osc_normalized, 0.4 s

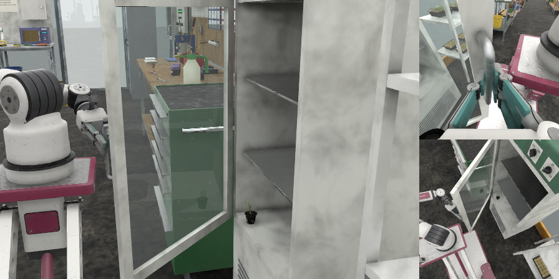R 337 -159 443, -84 -32 -43, -36 93 1, 11. Camera -878 -195 814, 93 -21 -29, -22 -98 -1

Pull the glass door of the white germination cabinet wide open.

[0.500, 0.313, -0.002, -0.001, -0.004, 0.166, 1.00]
